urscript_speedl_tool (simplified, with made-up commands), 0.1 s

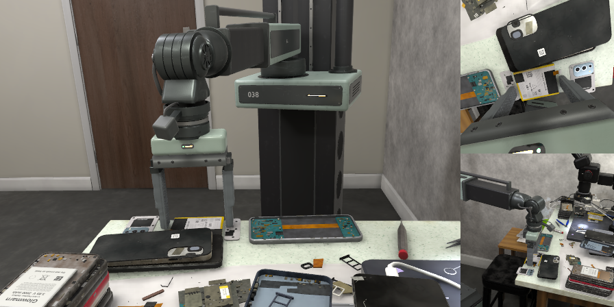R -70 286 581, 0 100 0, -100 0 5, 94. Camera 303, -2 29 96, 100 5 0

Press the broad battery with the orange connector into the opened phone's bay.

speedl(in_tool([0.001, -0.001, 0.009, 0.00, 0.00, 0.00]), a=5)
rq_move(37)
